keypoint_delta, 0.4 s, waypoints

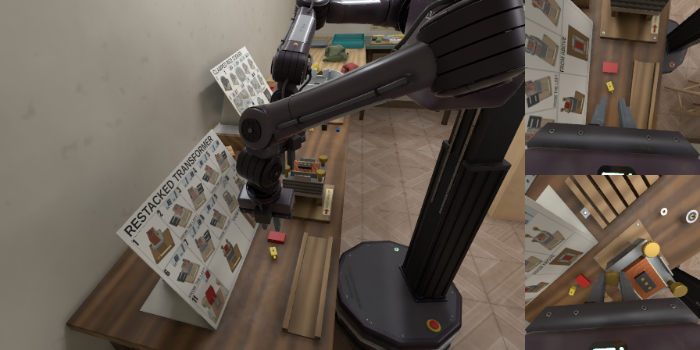R 42 474 716, 0 100 0, 77 0 64, 24. L -8 487 496, 7 96 25, 96 0 -27, 20. Base. Camera 629, -3 57 82, 100 6 0

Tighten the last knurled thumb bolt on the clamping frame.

R500501501496499534501499466 L500500501499500499499500499 B500500500
